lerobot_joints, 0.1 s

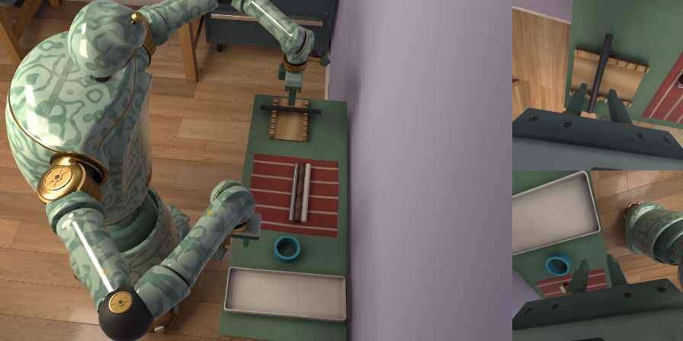R joints 115 56 -100 123 -114 98 -54, 449 -215 106, 0 8 -100, -100 0 0, 33. L joints 109 54 -98 99 125 -104 78, 542 296 83, -1 0 -100, 2 -100 0, 39. Torso joints 203. Base. Camera 555 -717 1133, -7 57 -82, 99 12 0
{"right_j1.pos": 115.1, "right_j2.pos": 55.9, "right_j3.pos": -99.6, "right_j4.pos": 122.8, "right_j5.pos": -113.5, "right_j6.pos": 98.2, "right_j7.pos": -54.1, "right_grip.pos": 30, "left_j1.pos": 109.2, "left_j2.pos": 53.8, "left_j3.pos": -97.7, "left_j4.pos": 98.6, "left_j5.pos": 124.8, "left_j6.pos": -103.8, "left_j7.pos": 78.0, "left_grip.pos": 35, "t1.pos": 203.2, "forward.pos": 0.0, "left.pos": 0.0, "turn_left.pos": 0.0}

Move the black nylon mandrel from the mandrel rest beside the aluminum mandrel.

{"right_j1.pos": 115.1, "right_j2.pos": 55.8, "right_j3.pos": -99.6, "right_j4.pos": 122.7, "right_j5.pos": -113.5, "right_j6.pos": 98.2, "right_j7.pos": -54.1, "right_grip.pos": 30, "left_j1.pos": 107.1, "left_j2.pos": 53.7, "left_j3.pos": -97.7, "left_j4.pos": 98.5, "left_j5.pos": 122.4, "left_j6.pos": -101.8, "left_j7.pos": 77.1, "left_grip.pos": 35, "t1.pos": 203.2, "forward.pos": 0.2, "left.pos": -0.2, "turn_left.pos": 0.0}
